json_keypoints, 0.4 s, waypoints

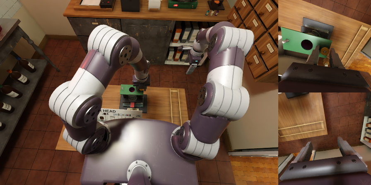R 523 -284 312, 0 0 -100, 100 0 0, 83. L 376 8 259, 0 -1 -100, 9 -100 1, 36. Base. Head 3 63. Camera 6 2 934, 45 2 -89, 5 -100 0
{"right": {"points": [522.9, -284.3, 432.0, 471.2, -284.1, 312.0, 574.6, -283.7, 312.1]}, "left": {"points": [376.2, 8.9, 379.4, 378.7, -19.5, 259.5, 373.5, 36.0, 259.2]}, "base": [0.0, 0.0, 0.000], "head": [0.051, 1.099]}

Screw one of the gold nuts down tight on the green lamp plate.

{"right": {"points": [522.6, -283.5, 432.2, 471.1, -284.3, 312.1, 574.5, -283.0, 312.3]}, "left": {"points": [376.0, 7.7, 379.0, 400.6, -6.6, 259.1, 352.1, 21.2, 258.8]}, "base": [0.5, 0.1, 0.000], "head": [0.050, 1.097]}
